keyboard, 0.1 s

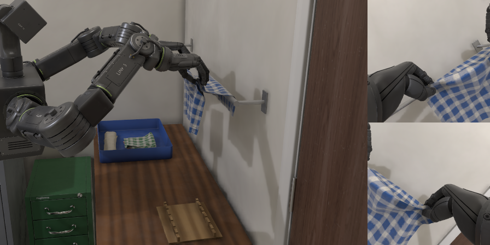R 50 298 1198, 49 84 23, 83 -53 17, 0, tips 13 33 104, 18 45 106, 4 44 105, -10 46 101, -23 43 91. L 12 298 1377, 55 83 -6, -83 53 -18, 1, tips 13 -31 104, 18 -44 105, 3 -46 105, -11 -47 102, -23 -44 92. Base. Camera 781, 1 33 94, 100 -2 0

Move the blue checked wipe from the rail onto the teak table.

R> a4 s1 j2 L> a4 r1 j2 x1
